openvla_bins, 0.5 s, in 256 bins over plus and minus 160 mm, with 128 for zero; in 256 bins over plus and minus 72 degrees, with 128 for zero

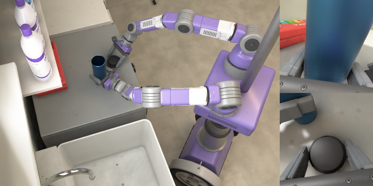R -146 -183 1998, -54 72 44, -62 -69 38, 76. L -229 -115 1914, -77 -50 39, 63 -67 40, 76. Camera 2525, 2 -50 -87

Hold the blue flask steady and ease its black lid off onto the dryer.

128 133 136 128 128 128 181 128 128 128 128 128 128 179
